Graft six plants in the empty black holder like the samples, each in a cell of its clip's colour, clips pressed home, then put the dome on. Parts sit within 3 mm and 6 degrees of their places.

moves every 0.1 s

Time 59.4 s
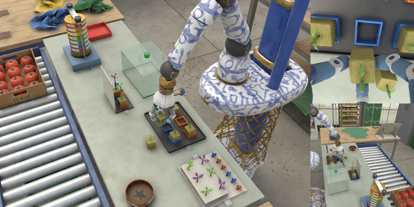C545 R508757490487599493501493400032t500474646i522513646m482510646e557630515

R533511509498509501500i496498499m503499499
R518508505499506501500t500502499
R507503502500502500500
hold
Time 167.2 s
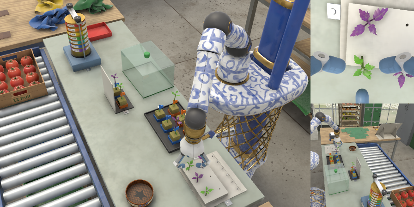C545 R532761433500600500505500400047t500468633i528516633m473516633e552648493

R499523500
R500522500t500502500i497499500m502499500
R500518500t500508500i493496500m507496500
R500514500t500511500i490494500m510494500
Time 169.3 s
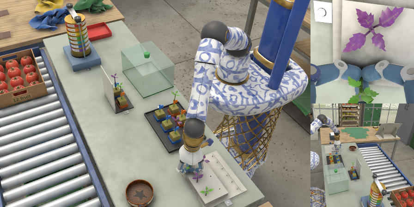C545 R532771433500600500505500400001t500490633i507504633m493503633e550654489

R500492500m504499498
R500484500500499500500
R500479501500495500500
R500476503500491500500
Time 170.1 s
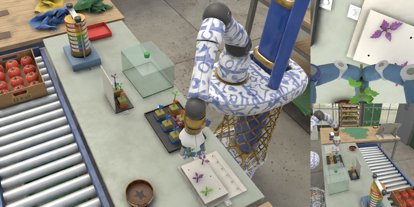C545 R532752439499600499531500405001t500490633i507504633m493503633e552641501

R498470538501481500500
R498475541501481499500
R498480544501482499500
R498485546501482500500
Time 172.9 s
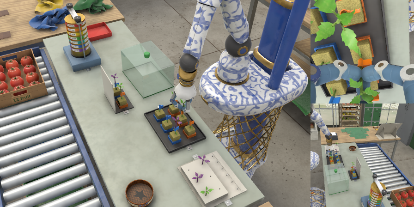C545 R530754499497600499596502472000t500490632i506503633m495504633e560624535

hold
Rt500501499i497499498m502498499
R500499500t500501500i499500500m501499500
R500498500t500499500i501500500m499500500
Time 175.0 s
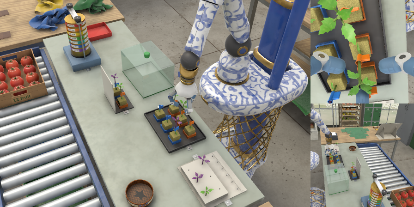C545 R531749499497600499596503471047t500468632i527516633m473516633e565622537

R503461478500506500500
R505469461500510499500
R505479449500512499500
R506487445500512499500
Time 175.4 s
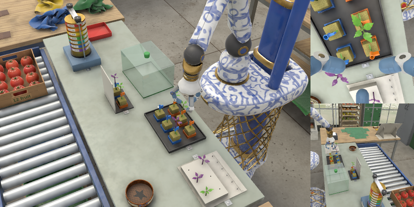C545 R532735484497600499591503459047t500468632i527516633m473516633e570620535

R507493445499512499500
R507498444499512499500
R506502444499512499500
R506506444499512499500
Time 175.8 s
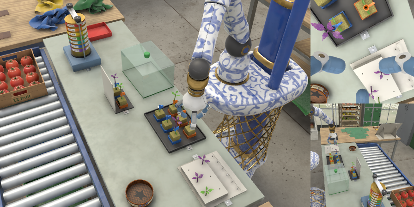C545 R535734461498600500583502444047t500468632i527516633m473516633e560626523

R507510444499513499500
R506513446500512500500
R506519448499512500500
R506524450499512500500
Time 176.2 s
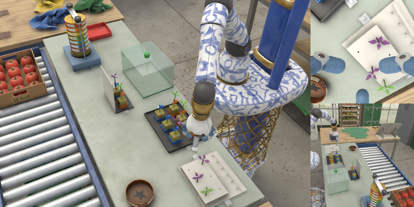C545 R537739437499600501571501430047t500468632i527516633m473516633e553637506

R505531455499512500500
R504537461499512500500
R503538473499512500500
R501535485499511500500
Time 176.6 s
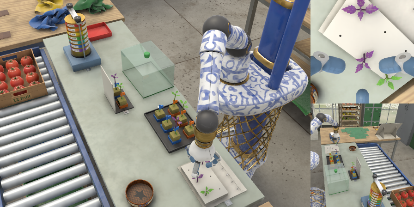C545 R539753421500600501558501418047t500468632i527516633m473516633e552651489

R500521494498507500500
hold
R499500501
R499500501500500500500
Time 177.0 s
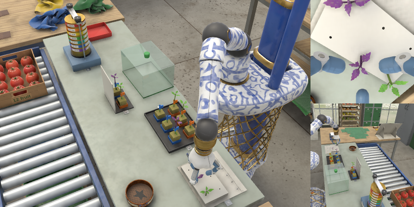C545 R539759419500600500552500415047t500468632i527516633m473516633e552654487

hold
hold
R499509499
R498519498
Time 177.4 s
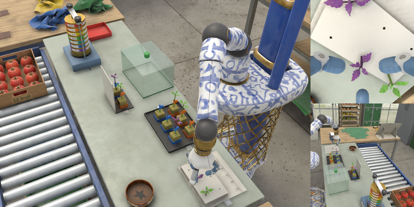C545 R539760419500600500552500415047t500468632i527516633m473516633e551655487

R498523498
R500522500t500502500i497499500m502498500
R501518501t500508500i493496500m507495500
R501514500t500511500i489494500m510494500
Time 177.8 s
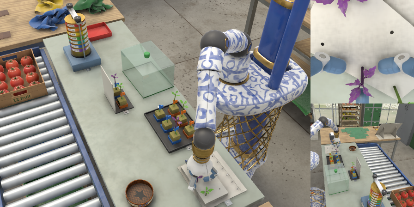C545 R539769419500600500552500415042t500471633i525514633m475514633e550660484

R500507500t500506500m510495500
Rt500504500i495497500m505498500
Rt500502500i497498500m503498500
R500500500i495497500m505497500
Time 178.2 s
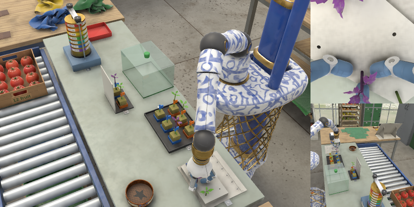C545 R539771419500600500552500415024t500479633i517510633m483510633e550661483

Rt500503500
Rt500504500i495497500m505497500
Rt500505500i495497500m505497500
Rt500505500i495497500m505497500
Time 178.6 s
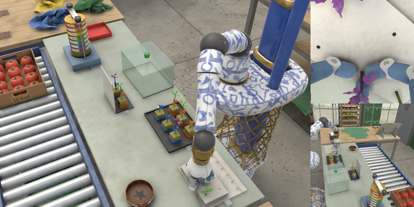C545 R539771419500600500552500415012t500483633i511506633m489506633e550662483

Rt500505500i495497499m505497499
Rt500505500i495497499m505497499
Rt500505500i495497500m505497500
Rt500505500i500500499m500500499
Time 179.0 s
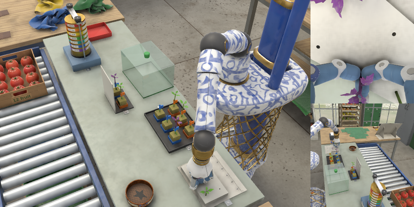C545 R539771419500600500552500415001t500489633i507504634m493504634e550662483

Rt500503500i500501499m500500499
Rt500501498i496498496m504498496
Ri495497497m505497497
hold
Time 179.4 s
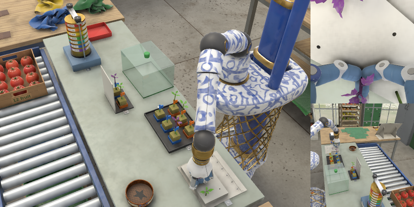C545 R539771419500600500552500415001t500490632i507504633m493503633e550662483

Rt500501499m504498498
Ri496498498
hold
hold
R500492501
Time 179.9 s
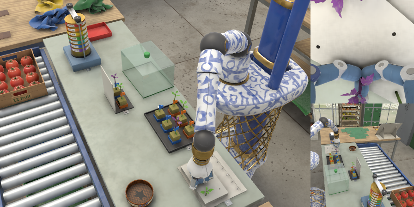C545 R539771419500600500552500415001t500490632i507504633m493503633e550662483

R500483501
R499477501500502500500
R497474503500504500500t500502499m505500497
R491467509500506500500
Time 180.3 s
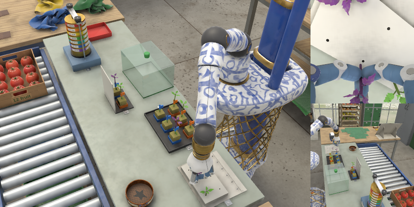C545 R538763419500600500550500413001t500490632i507504633m493503633e551656486

R483460517500507500500
R475461526500508500500
R470466532500508500500
R468472537501508500500m503497498
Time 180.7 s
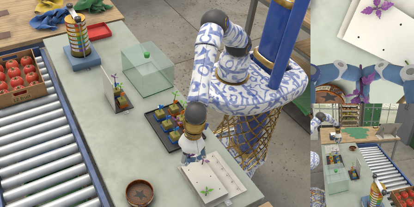C545 R529747429499600499540499408000t500490632i506504633m494504633e550645497

R468477540501507499500
R471482544501507499500
R473486548500507500500
R479490550500508500500
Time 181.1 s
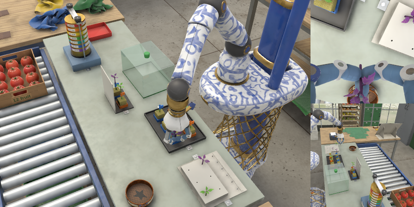C545 R517739448500600499530499405000t500490632i506503633m494503633e549637511

R483494553501508500500
R489498555501507500500
R494501555501507500500
R498505555501508500500
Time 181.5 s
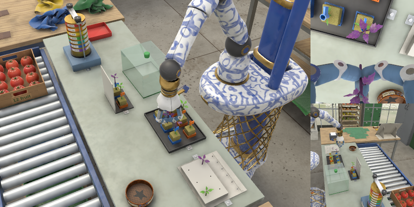C545 R512738471500600499519499402000t500490632i506503633m494503633e553629523

R500509553501508500500
R501515544501508499500
R502517532501507499500
R501512517
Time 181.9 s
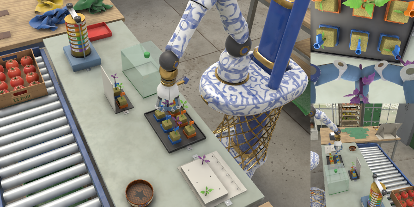C545 R512744490500600500508500400000t500490632i506503633m494503633e555626530

hold
hold
R500500500500500500500
hold
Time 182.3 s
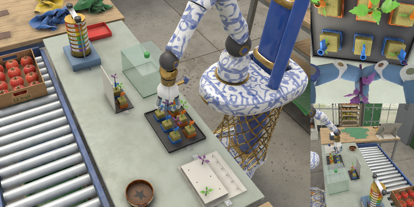C545 R513745491500600500507500400000t500490632i506503633m494503633e555626530

hold
R502506499496499502500
R503513499492499503500
R502513500494499502500
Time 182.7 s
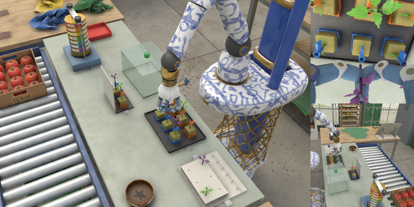C545 R513748491498600494508495400000t500490632i506503633m494503633e555626531

R501510500
R500508500499500500500
R500508500i496498497
R500508501
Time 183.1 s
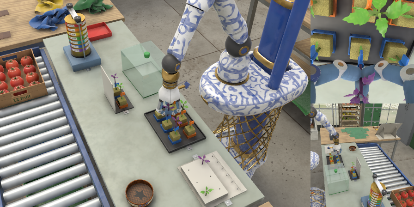C545 R513752491498600492508492401000t500490632i506503633m494503633e552627531

R501507501
R501504501
hold
hold
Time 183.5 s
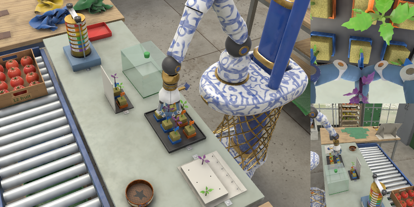C545 R514754491498600492508492401000t500490632i506503633m494503633e551628531

Rt500501500i497498498m502498499
R500499500i499499500m501499500
R500498500t500499500i501500500m499500500
Ri501501500m499501500
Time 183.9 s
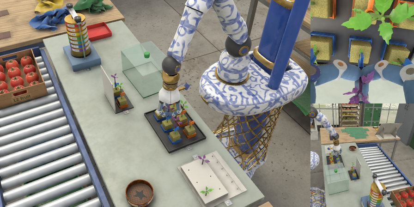C545 R514753491497600492508492401001t500489633i507503634m493503633e552628531

R500499500t500498499i502501499m498501499
Rt500497499i502502499m498501499
Rt500494500i506504500m494504500
Rt500489500i511506500m489507500
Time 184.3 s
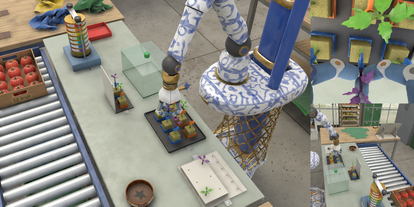C545 R514753491497600492508492401008t500485632i510505633m491505632e552628531

Rt500486501i514508500m486509500
Rt500484502i515509500m485509500
Rt500491501
hold
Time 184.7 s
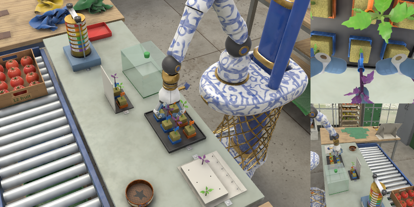C545 R514753491497600492508492401044t500468634i525515633m475514632e552628531

hold
Rt500500499
hold
hold
R503497502500492500500
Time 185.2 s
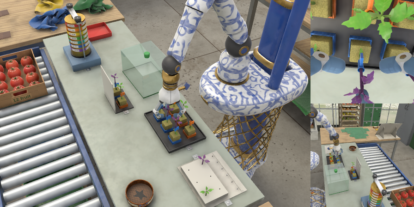C545 R514753491498600492509492401048t500468633i528516633m473516633e552628531

R507492503500486500500
R507477502500490500500
R508464497500498500500
R520466488501505500500
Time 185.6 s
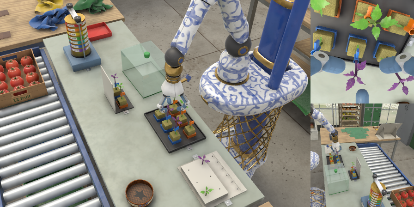C545 R517743491498600492519492402048t500468633i528516633m473516633e559624535

R534476479502509499500
R542486472502510499500
R542492469501510499500
R538498465501510498500
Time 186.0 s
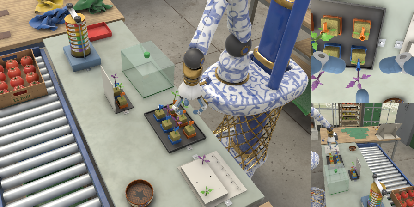C545 R534737479497600495505495400048t500468633i528516633m473516633e570621532

R533502460501510498500
R526507456501510498500
R520511454501510499500
R513516452501510499500
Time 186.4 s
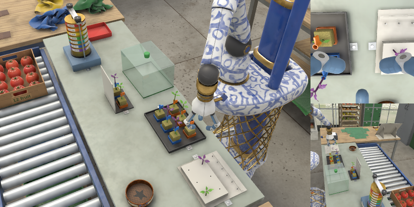C545 R544740460498600498490497401048t500468633i528516633m473516633e566624522

R508521453501510499500
R504528456500511499500
R502532462500510500500
R500534473500510500500
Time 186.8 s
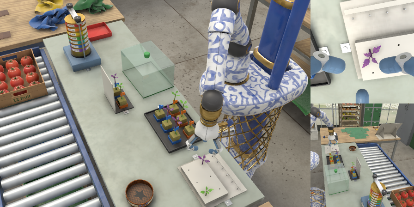C545 R546752442499600500475500403048t500468633i528516633m473516633e559635504

R499531485500510500500
R499519494500506500500
hold
hold
